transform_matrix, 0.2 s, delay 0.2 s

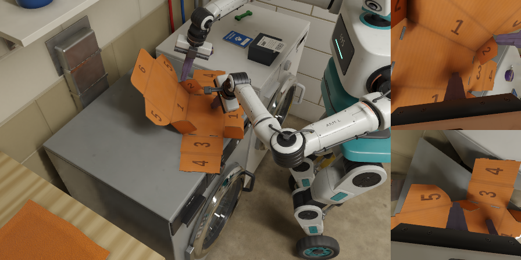R 653 -102 93, 27 5 -96, -96 2 -27, 0. L 528 -31 16, 29 -44 -85, 34 -79 52, 0. Base. Camera 513 921 962, 6 -65 -75, -100 -8 -1
right matrix: -0.008 -0.962 0.273 0.653 -0.999 0.022 0.049 -0.102 -0.053 -0.272 -0.961 0.093; gripper: 0.000
left matrix: 0.895 0.342 0.287 0.528 0.440 -0.785 -0.436 -0.031 0.076 0.516 -0.853 0.016; gripper: 0.000
base: 0.000 0.000 0.000

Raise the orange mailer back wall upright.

right matrix: -0.008 -0.966 0.259 0.610 -0.999 0.017 0.030 -0.103 -0.033 -0.258 -0.965 0.087
left matrix: 0.895 0.348 0.278 0.528 0.440 -0.791 -0.424 -0.030 0.072 0.502 -0.862 0.004
